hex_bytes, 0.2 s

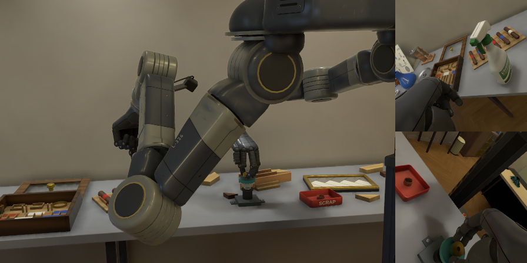R 134 392 1323, 0 100 0, 48 0 -88, 21, tips 15 26 125, 24 63 125, 7 63 126, -10 40 66, -22 39 60. L -138 262 1018, 0 100 0, 60 0 -80, 31, tips 15 -15 124, 15 -78 125, 7 -44 74, -10 -40 66, -21 -39 60. Base. Camera 487, -1 20 98, 100 3 0

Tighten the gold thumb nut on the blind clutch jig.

7FF8067FF7FB806A02F2E80686C7EE8008008007F37C67F18008008008058077F3800800800800800800ADE800800800800800800800800800800800800800800800800800800
